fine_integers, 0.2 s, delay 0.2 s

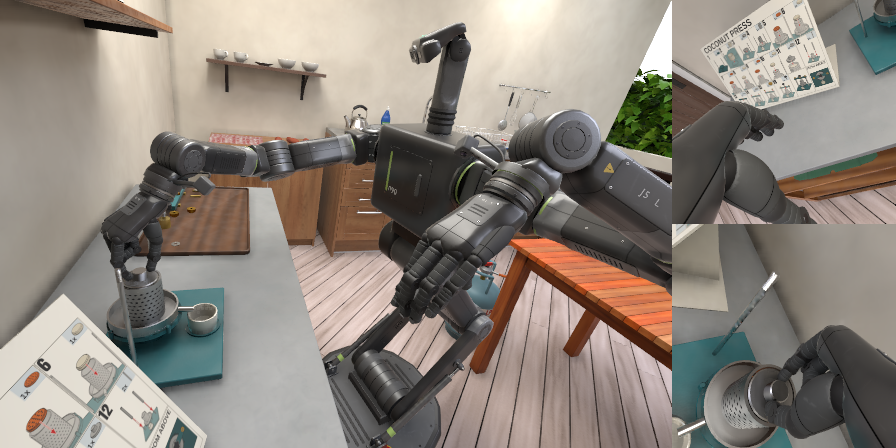R 683 -3 166, -1 -1 -100, 90 43 -1, 13, tips 15 28 125, 15 66 125, 7 45 62, -10 43 56, -22 42 50. L 344 367 294, 0 0 -100, -100 1 0, 96, tips 15 12 123, 21 -106 124, 4 -106 125, -13 -107 122, -28 -104 102. Base. Camera 657 587 535, -50 -76 -42, -86 49 13
68297,-308,16604,-16706,-26554,177,1271,1516,2787,12451,1532,6636,12531,661,4480,6226,-1019,4327,5569,-2196,4170,5043,34433,36716,29409,22121,-22295,-21,9600,1506,1198,12309,2108,-10567,12423,399,-10621,12529,-1253,-10688,12155,-2814,-10439,10221,0,0,0

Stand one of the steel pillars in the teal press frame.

68297,-314,16588,-16706,-26549,184,2380,1513,1952,12450,1532,7372,12530,661,4306,7065,-1012,4116,6132,-2150,3959,5402,34445,36723,29401,22119,-22293,-20,9600,1506,1198,12309,2108,-10567,12423,399,-10621,12529,-1253,-10688,12155,-2814,-10439,10221,16,7,-2
